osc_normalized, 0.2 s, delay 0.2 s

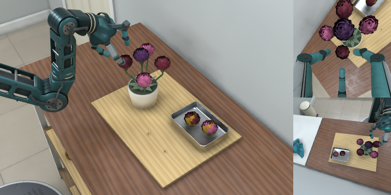R 554 -156 218, 42 -7 -90, -90 -10 -41, 69, tips 0 -43 152, 36 21 152, -37 21 152. Base. Camera 39 -948 915, 44 57 -70, 76 -65 -4

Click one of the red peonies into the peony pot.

[-0.012, 0.000, 0.030, 0.000, 0.000, 0.000, -0.65, 0.000, -0.068, 0.001, 0.063, 0.039, 0.001, -0.057, 0.033, 0.001, 0.000, 0.000, 0.000]
